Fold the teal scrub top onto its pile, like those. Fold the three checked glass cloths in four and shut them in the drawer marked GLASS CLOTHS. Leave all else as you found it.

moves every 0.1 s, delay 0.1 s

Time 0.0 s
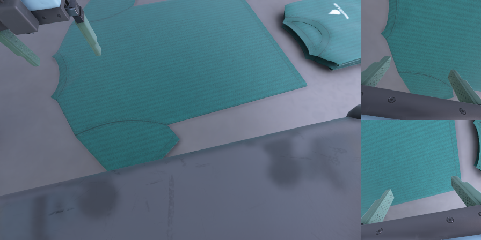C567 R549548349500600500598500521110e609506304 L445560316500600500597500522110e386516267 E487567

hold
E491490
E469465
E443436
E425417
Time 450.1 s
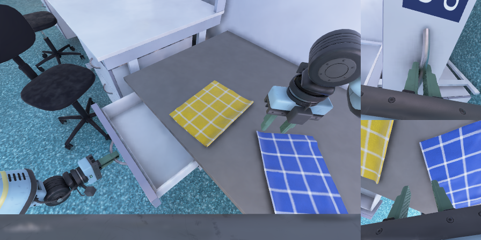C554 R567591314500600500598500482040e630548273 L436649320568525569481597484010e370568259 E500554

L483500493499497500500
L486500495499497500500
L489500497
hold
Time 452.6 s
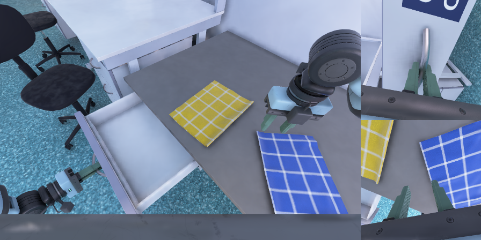C554 R567591314500600500598500482040e630548272 L423649310567525570480597483010e365564249 E500554

L492500499
L491500498
L491500498
L491500498
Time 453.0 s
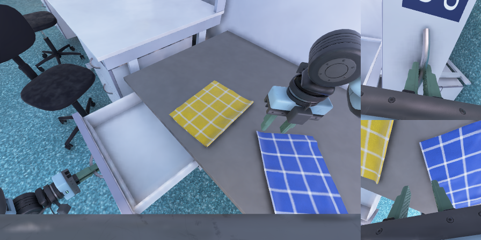C554 R567591314500600500598500482040e630548272 L421649308567525570481597484010e364564248 E500554

L492500498
L492500498
L492500498
L492500498
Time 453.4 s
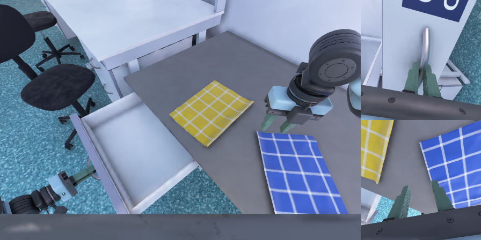C554 R567591314500600500598500482040e630548272 L419649307567525570480597484010e363563247 E500554

L492500498
L492500498
L492500498
L492500498
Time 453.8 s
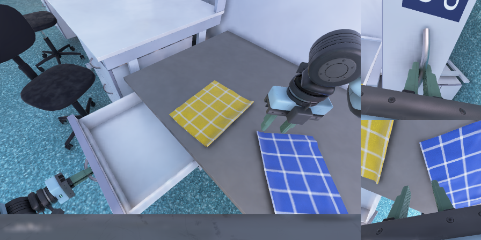C554 R567591314500600500598500482040e630548272 L417649305567525570480597484010e363563246 E500554

L491500498
L491500498
L492500498
L492500498
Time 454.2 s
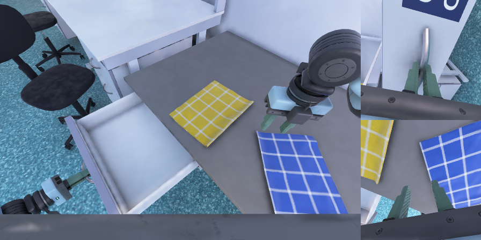C554 R567591314500600500598500482040e630548273 L415649304567525570480597484010e362562245 E500554

L492500498
L492500498
L492500498
L492500498
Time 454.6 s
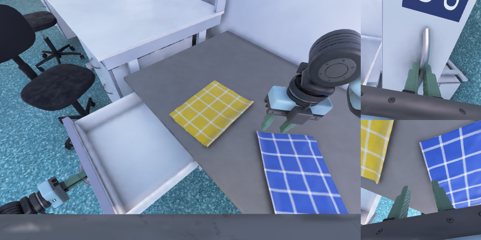C554 R567591314500600500598500482040e630548272 L413649302567525570480597484010e362562244 E500554

L492500498
L492500498
L492500498
L492500498
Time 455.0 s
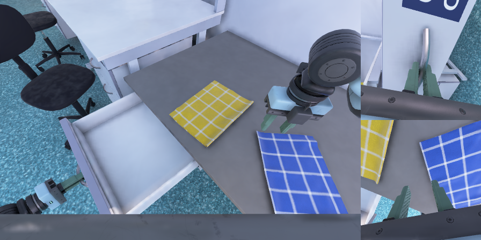C554 R567591314500600500598500482040e630548272 L411649301567525570480597484010e362561243 E500554

L492500498
L492500498
L492500498
L492500498
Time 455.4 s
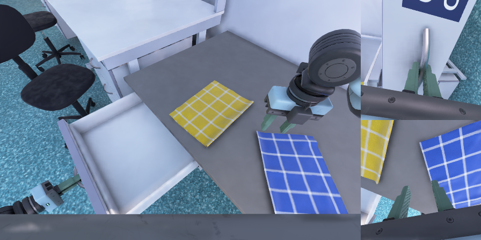C554 R567591314500600500598500482040e630548272 L409649299567525570480597484010e361561243 E500554

L492500498e498499493
L492500498
L491500497
L492500498
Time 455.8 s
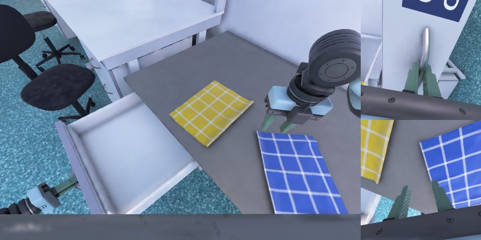C554 R567591314500600500598500482040e630548273 L407649298567525570480597484010e361561241 E500554

L492500498
L492500498
L492500498
L492500498
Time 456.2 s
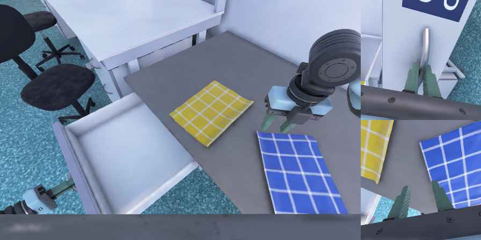C554 R567591314500600500598500482040e630548272 L406649296567525570481597484010e360560240 E500554

L491500497
L499500501500499500500
L499500502499499500500
hold
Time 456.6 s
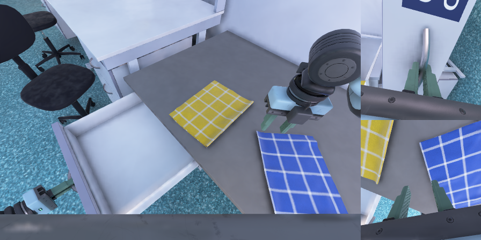C554 R567591314500600500598500482040e630548272 L406649296567525570480597484010e361561240 E500554

L498500501
hold
hold
L498500502499498499507
L497500502
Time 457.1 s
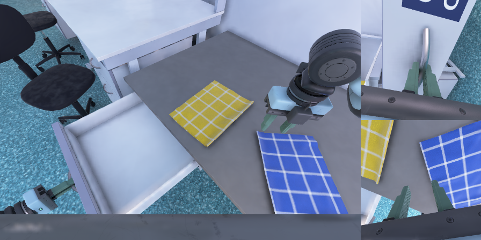C554 R567591314500600500598500482040e630548272 L406649296567525570480597484010e361560240 E500554

L497500502499498499510
L497500502499499500505
L500500501499500500503
hold
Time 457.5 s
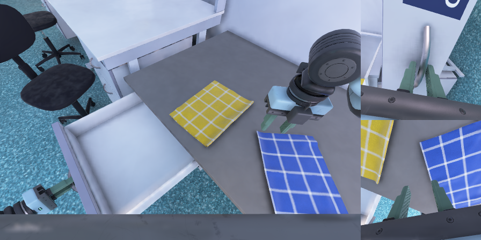C554 R567591314500600500598500482040e631548272 L405649297566526571481597482015e361560239 E500554

hold
hold
L500500500500500500507
hold
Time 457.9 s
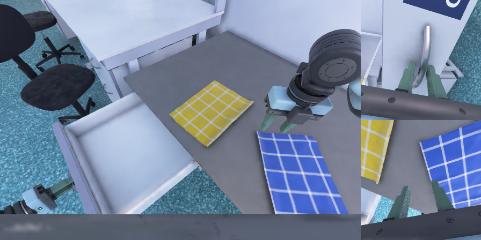C554 R567591314500600500598500482040e630548272 L405649297566526571481597482023e360560239 E500554

L499499499
L495498495
L491498490500500500503
L488497486
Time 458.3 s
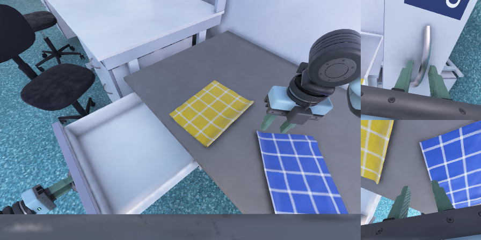C554 R567591314500600500598500482040e630548272 L404648295566526571481597482033e360559238 E500554

L487495487
R500500500500498500500 L490493490498499501500
R498501501500495500500 L493490493496499503503
R494502503500491500500 L495483496493499506500
